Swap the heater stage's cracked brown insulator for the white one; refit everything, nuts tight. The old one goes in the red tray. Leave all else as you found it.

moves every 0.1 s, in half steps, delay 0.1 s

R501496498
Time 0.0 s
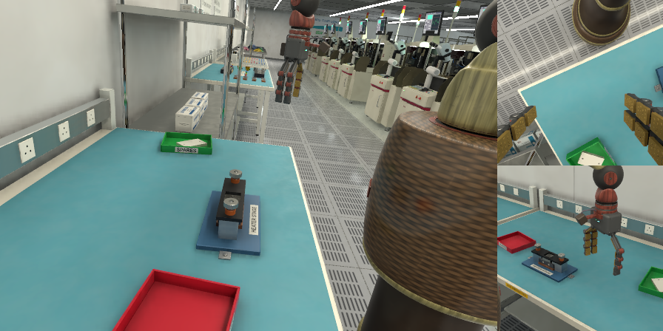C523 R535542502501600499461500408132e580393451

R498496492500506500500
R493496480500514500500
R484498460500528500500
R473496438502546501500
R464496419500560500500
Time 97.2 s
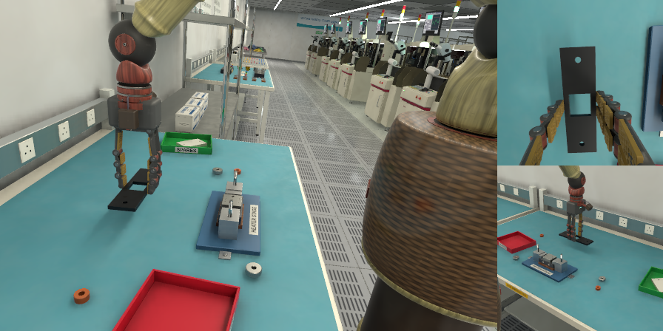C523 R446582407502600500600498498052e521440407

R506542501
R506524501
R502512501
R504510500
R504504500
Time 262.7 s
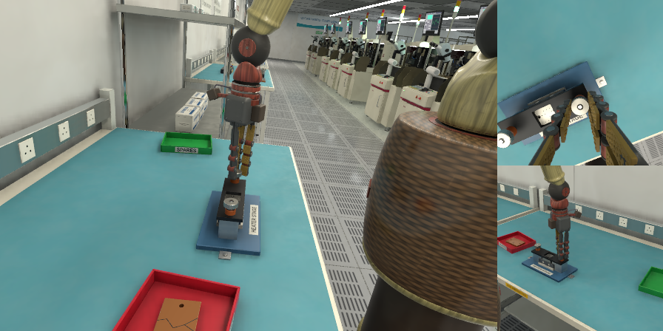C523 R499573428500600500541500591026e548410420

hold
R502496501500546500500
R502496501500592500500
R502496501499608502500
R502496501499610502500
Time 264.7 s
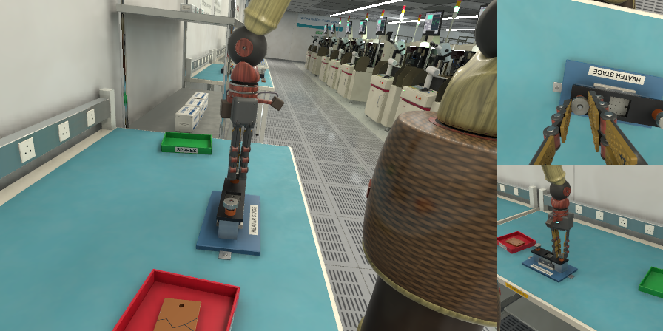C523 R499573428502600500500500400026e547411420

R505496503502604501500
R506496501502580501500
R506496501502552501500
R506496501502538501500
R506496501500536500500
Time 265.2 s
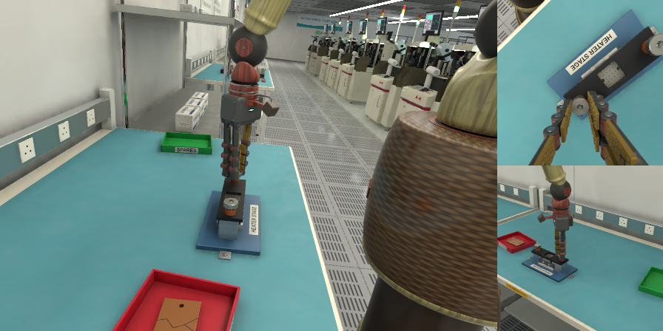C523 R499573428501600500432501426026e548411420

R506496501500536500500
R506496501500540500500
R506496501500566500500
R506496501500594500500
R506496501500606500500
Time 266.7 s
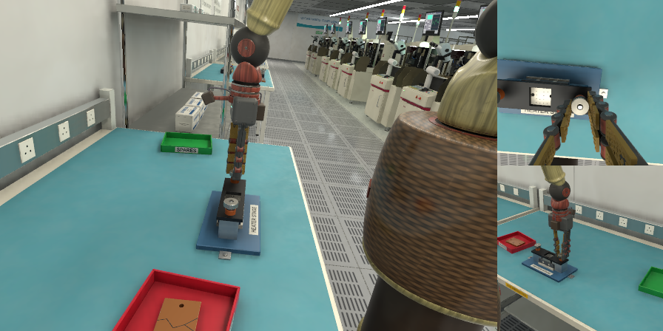C523 R499573428500600500490500600027e548411420

R504496500500468500500
R503496502500464500500
R503496502500464500500
R502498501500464500500
R502498501500458500500
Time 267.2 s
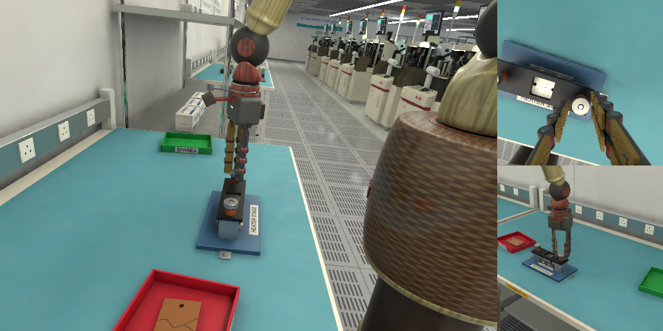C523 R499573428501600500460501592037e548411420

R503496502500434500500
R503496502500408500500
R503496502500396500500
R503496502500392500500
R503496502500392500500
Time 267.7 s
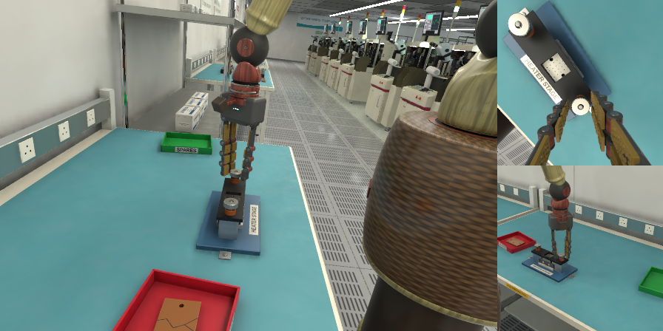C523 R499573428501600500408501538037e548411420

R502498501498392499500
R502498501498392499500
R502496501500392500500
R503496502500392500500
R503496502500392500500
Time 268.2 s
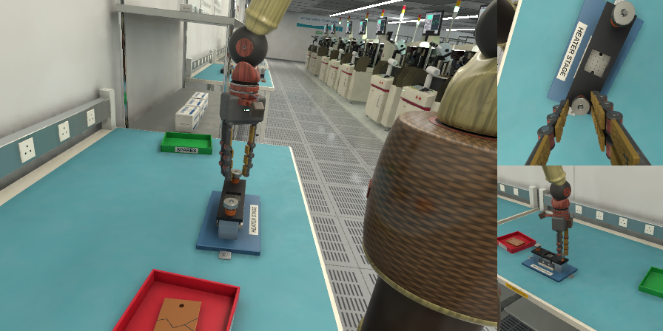C523 R499573428502600500420501441037e548411420

R502496501500394500500
R502496501500394500500
R502498501500392500500
R502498501500392500500
R502496501500392500500
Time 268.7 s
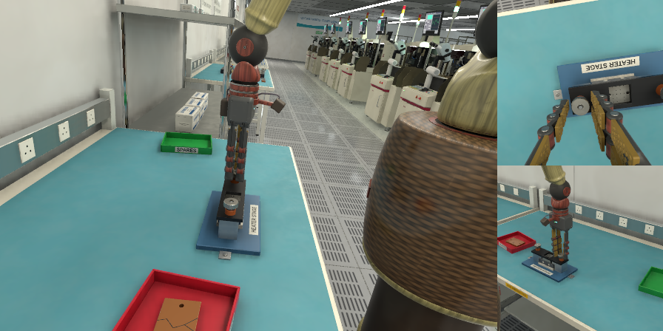C523 R499573428502600501508500400037e547411420

R502496501500392500500
R502496501500392500500
R503496502500392500500
R504496500500392500500
R503496499500392500500
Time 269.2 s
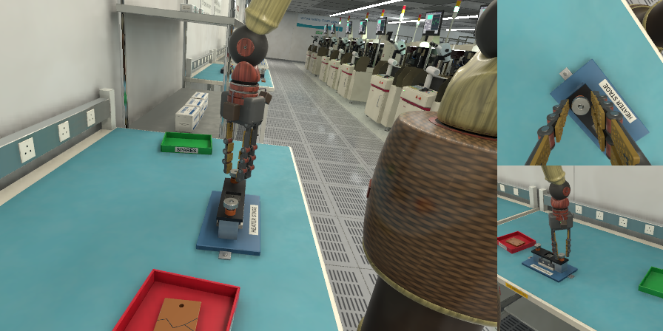C523 R499573429501600501590500456037e548410420

R503496499500392500500
R502498501500394500500
R502498501500394500500
R502496501500392500477
R504496500500392500500
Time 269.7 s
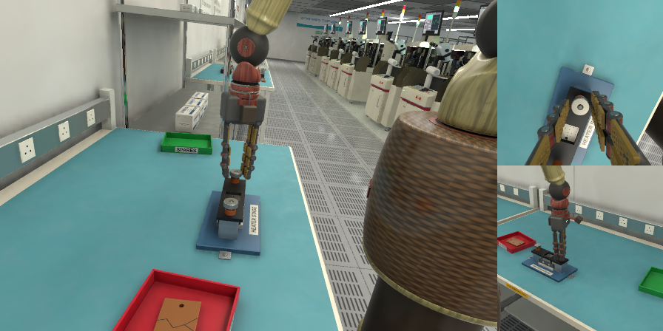C523 R499573428500600501585499553037e547410420

R504496500500400500500
R503496499500438500500
R502496501499478502500
hold
hold
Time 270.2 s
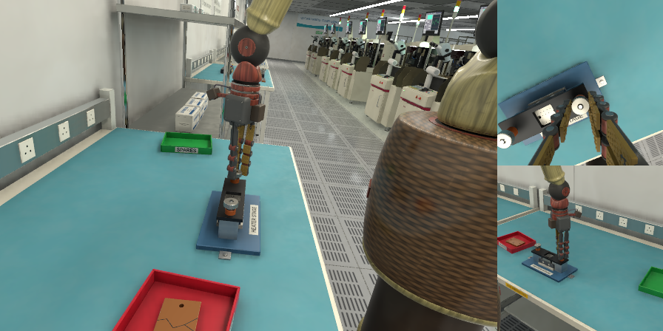C523 R499573428500600500541500591027e548410420

hold
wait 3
R503496502
hold
hold
R502496504500546500500
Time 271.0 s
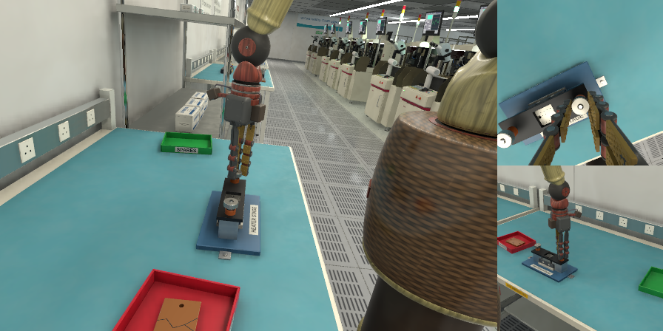C523 R499573428500600500541500591027e548410420

R502496504500592500500
R502496504500608500500
R502496504500610500500
R502496504500612500500
R502496504500612500500
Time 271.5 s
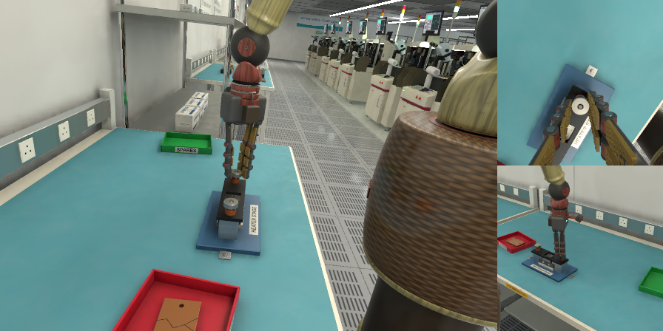C523 R499573428500600501596500529027e548410420

R504496505500610500500
R504496505500610500500
R504496505502610501500
R504496505502610501500
R504496505500612500500
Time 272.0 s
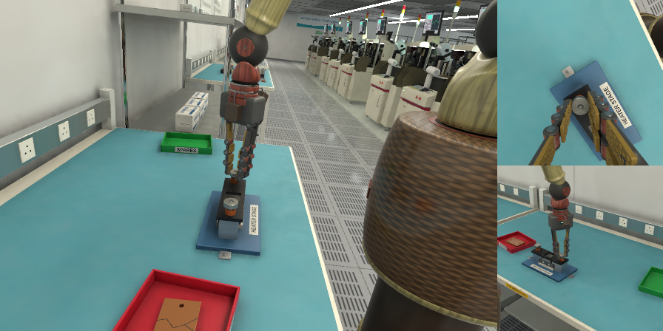C523 R499573428501600501574500433026e547411420

R505496503500612500500
R505496503502610501500
R505496503502610501500
R505496503500612500500
R505496503500612500500
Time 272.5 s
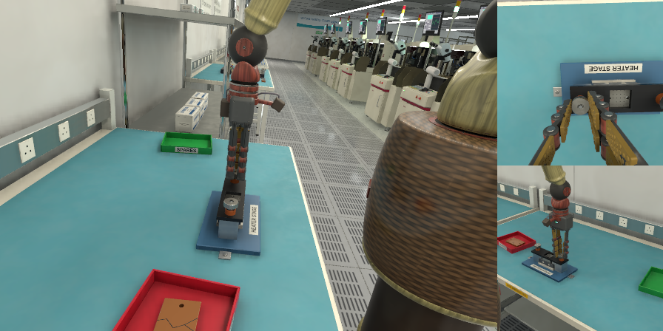C523 R499573428502600500479500402026e548411420

R505496503502610501500
R505496503502610501500
R505496503500610500500
R503496502500612500500
R503496502500612500500
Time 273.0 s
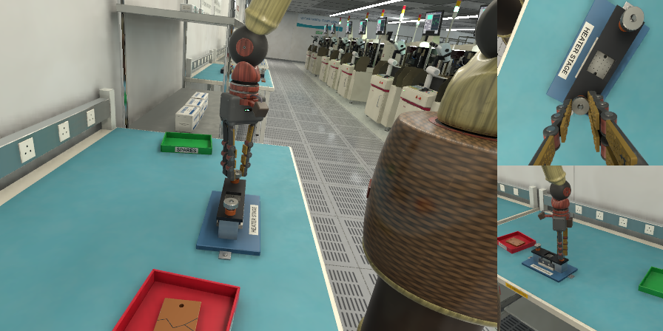C523 R499573428502600499405501468026e548411420

R503496502500610500500
R503496502500610500500
R503496502502612501500
R503496502502612501500
R503496502500610500500
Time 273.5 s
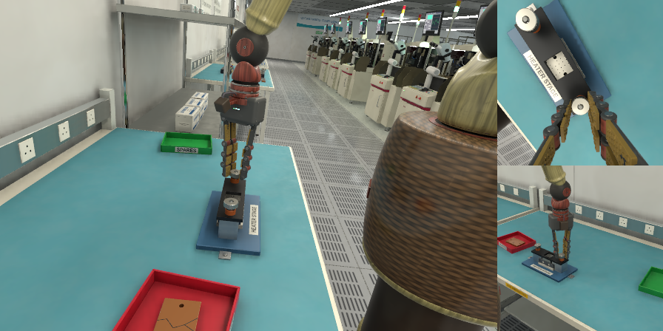C523 R499573428501600499425501566026e548411420

R503496502500610500500
R503496502502602501511
R503496502502558501500
R504496500498472499500
R504496500
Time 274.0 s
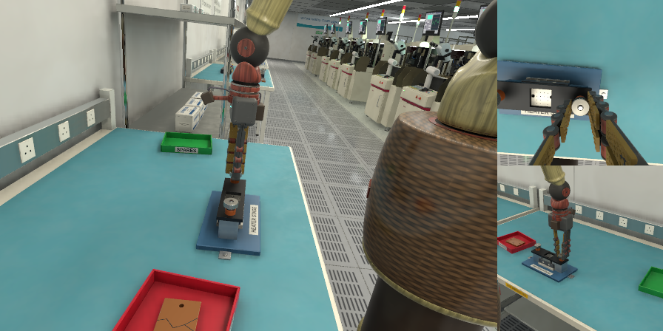C523 R499573428500600500487500599030e548411420

R502498501500486500500
R503498499
hold
hold
hold
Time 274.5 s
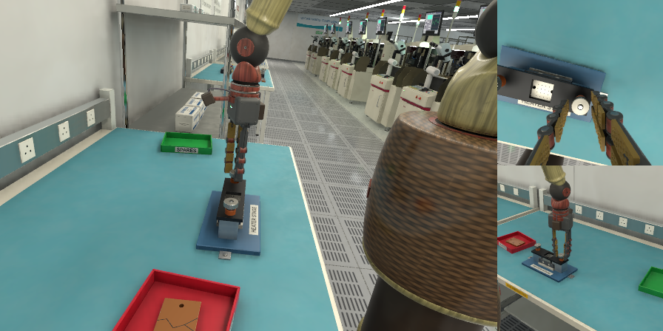C523 R499573428500600499472501596038e548411420

R503496502500494500500
R503496502500476500500
R502498501500452500500
R502498501499430502500
R503496502499414502500
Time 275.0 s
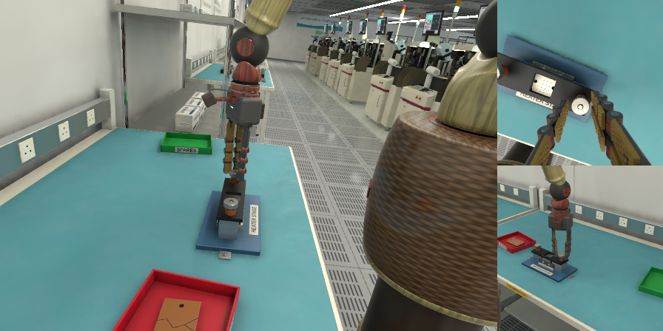C523 R499573428501600499449501586038e548411420

R503496502502410501500
R504496500502408501500
R503496499500408500500
R503496502500408500500
R502498504499408502500
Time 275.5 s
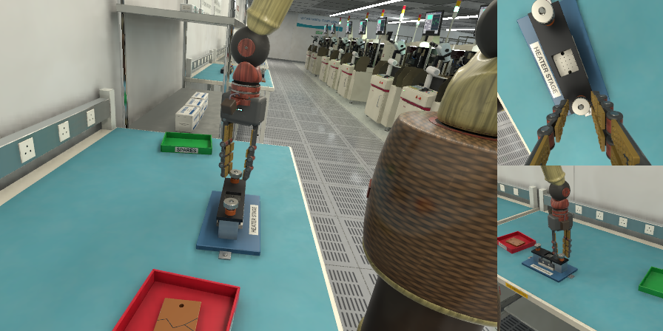C523 R499573428501600499401501517038e548411420

R502496504499424502500
R502496501500460500500
R503496499500488500500
hold
R502496501500500500476
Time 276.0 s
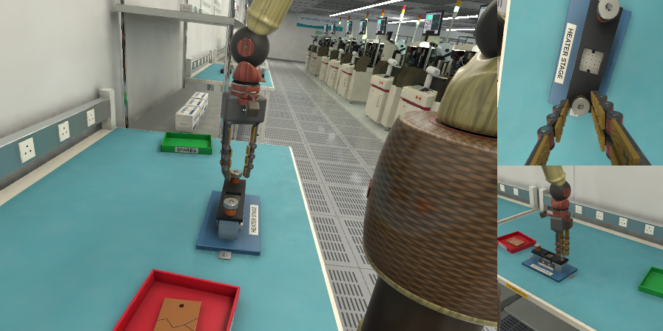C523 R500573428500600499404500472038e548411420

hold
hold
hold
hold
hold
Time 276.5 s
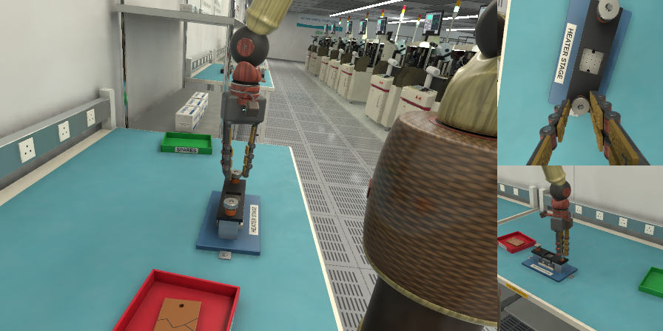C523 R499573428501600499404500472030e548411420

hold
hold
hold
hold
hold
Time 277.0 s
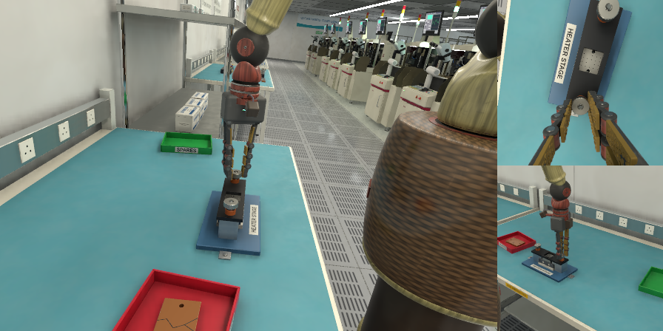C523 R499573428501600499404500472027e548411420

hold
R503498502500520500500
R503498502500540500500
R503498502500548500500
R503496502500546500500
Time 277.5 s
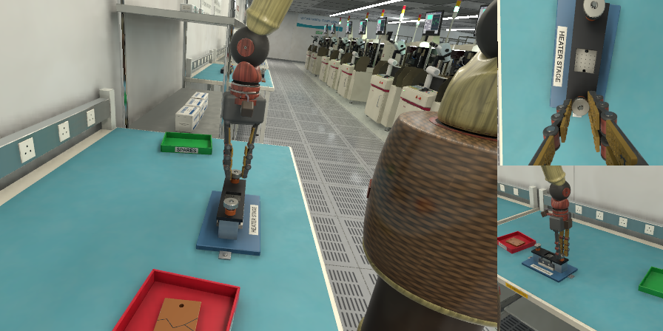C523 R499573428500600499400500494026e548411420

R504496505500536500500
R503496502500496500500
hold
hold
hold
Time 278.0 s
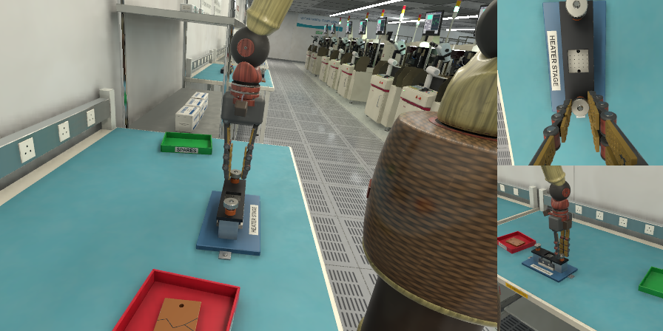C523 R499573428500600499400500501026e548411420

hold
R503496502500498500514
hold
hold
hold
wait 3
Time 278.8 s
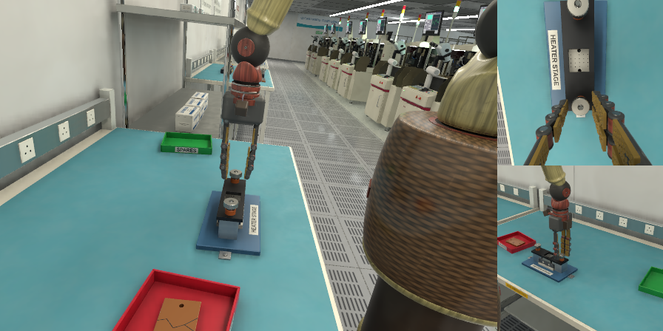C523 R499573428500600499400500500040e548411420

R502490501
R502480501
R503460502
R504442500502500501500
R504434500503500499500
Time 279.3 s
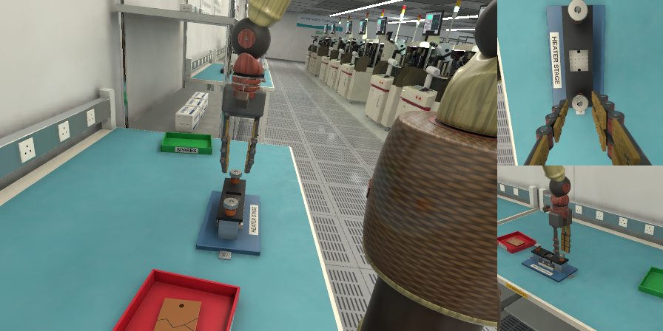C523 R499565428500600499400500500040e553405419

R504436500
R502448501
R501466503
R501484503
hold
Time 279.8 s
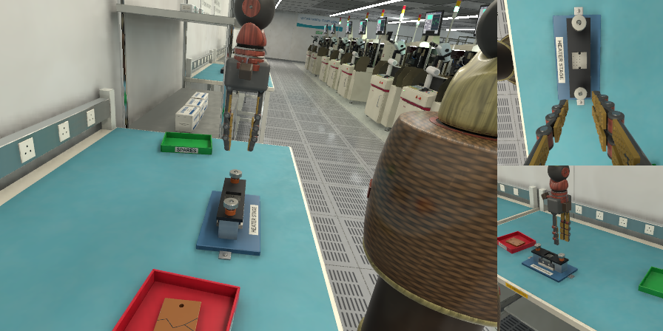C523 R499554428500600500400500500040e559399418

hold
R504496500
hold
hold
hold
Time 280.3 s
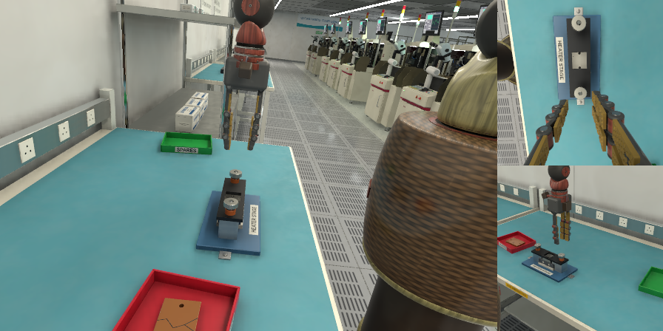C523 R499554428501600500400501500040e559399418

hold
hold
hold
hold
hold
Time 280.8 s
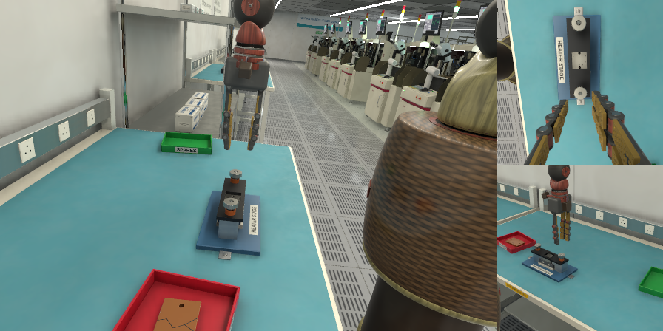C523 R499554428501600500400501500040e559399418

hold
hold
hold
hold
hold
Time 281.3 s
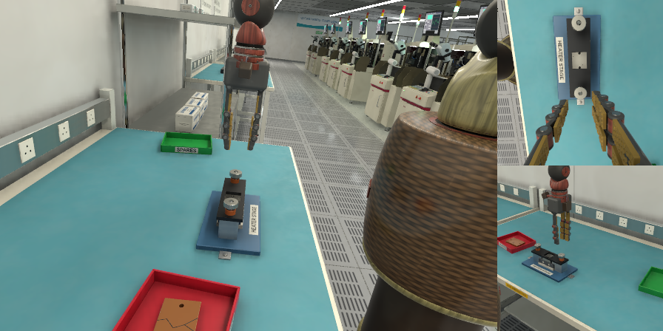C523 R499554428501600500400501500040e559399418

done
